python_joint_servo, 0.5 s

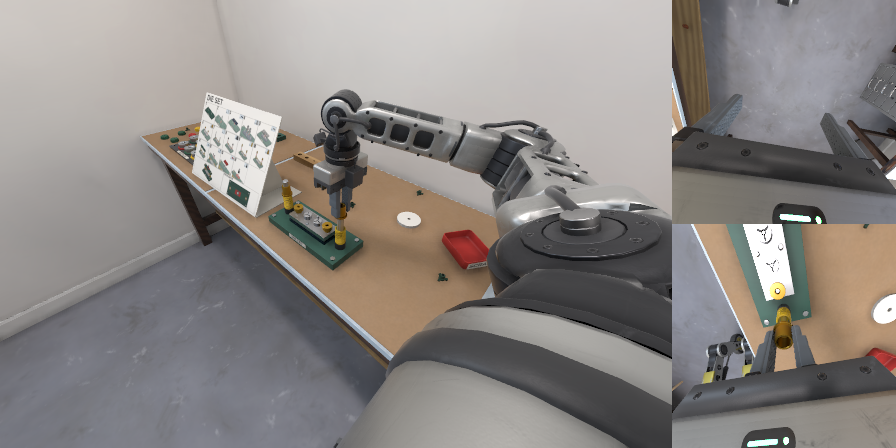R joints 59 73 -53 102 -97 99 26, 410 -397 925, 0 0 -100, 0 -100 0, 23. L joints 134 35 -113 86 124 -97 46, 450 187 1143, 0 0 -100, 0 100 0, 110. Torso joints 383. Base. Head -46 40. Camera 99 -61 1265, 53 -55 -64, -72 -70 0
right.servo_j([1.022, 1.272, -0.918, 1.781, -1.699, 1.722, 0.452])
right.gripper.move(0.023)
left.servo_j([2.331, 0.616, -1.969, 1.502, 2.164, -1.695, 0.800])
left.gripper.move(0.110)
torso.move(0.383)
base.move(0.000, 0.000, 0.000)
head.move(-0.800, 0.700)

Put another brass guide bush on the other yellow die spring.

right.servo_j([0.948, 1.272, -0.950, 1.774, -1.738, 1.625, 0.447])
right.gripper.move(0.000)
left.servo_j([2.331, 0.617, -1.969, 1.502, 2.164, -1.695, 0.800])
head.move(-0.799, 0.700)
